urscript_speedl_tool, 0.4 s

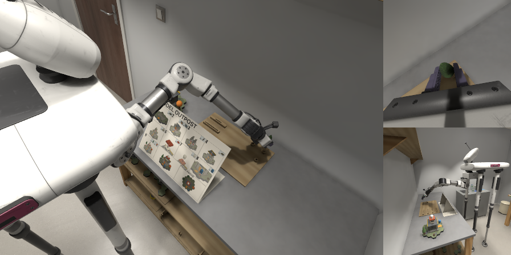R 445 827 687, 66 71 26, 37 -1 -93, 30. Base. Camera 931, 6 74 67, 100 -7 0

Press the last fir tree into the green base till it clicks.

speedl(in_tool([0.126, -0.066, -0.189, -0.01, 0.00, -0.01]), a=5)
rq_move(196)
set_base([0.000, 0.000, 0.000])
